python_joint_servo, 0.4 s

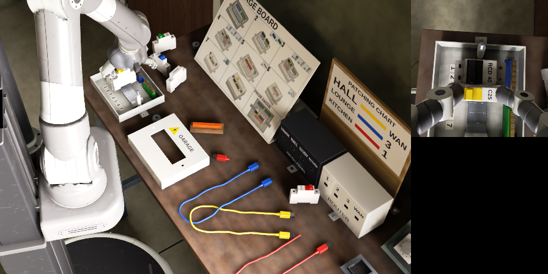R joints -81 21 -23 128 53 35 -24, 223 467 94, -15 39 -91, 93 36 1, 37, tips 0 -31 175, 30 96 176, 0 29 177, -30 96 175. Torso joints 717. Camera 188 -936 1521, 13 60 -79, 98 -20 0
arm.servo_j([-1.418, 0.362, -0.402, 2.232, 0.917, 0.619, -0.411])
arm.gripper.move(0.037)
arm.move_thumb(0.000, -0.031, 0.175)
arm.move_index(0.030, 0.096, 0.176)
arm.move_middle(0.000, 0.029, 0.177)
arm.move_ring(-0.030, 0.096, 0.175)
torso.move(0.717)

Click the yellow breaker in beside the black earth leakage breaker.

arm.servo_j([-1.388, 0.399, -0.368, 2.234, 0.995, 0.594, -0.477])
arm.gripper.move(0.023)
arm.move_thumb(0.000, 0.010, 0.155)
arm.move_index(0.030, 0.095, 0.176)
arm.move_middle(0.000, -0.030, 0.141)
